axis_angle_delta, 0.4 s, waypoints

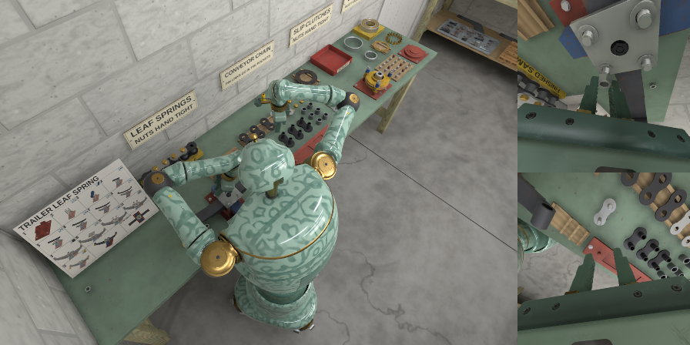R 382 -326 244, 0 0 -100, 79 -62 0, 31. L 370 36 139, 24 37 -90, -84 55 1, 18. Base. Camera -188 339 1268, 38 -37 -85, -70 -72 0

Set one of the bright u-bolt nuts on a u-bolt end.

right position: 0.0 0.0 0.0
left position: -0.1 0.0 -0.9; rotation: -0.77 -0.63 0.05 0.1; gripper: 0.0
base: 0.0 0.0 0.0
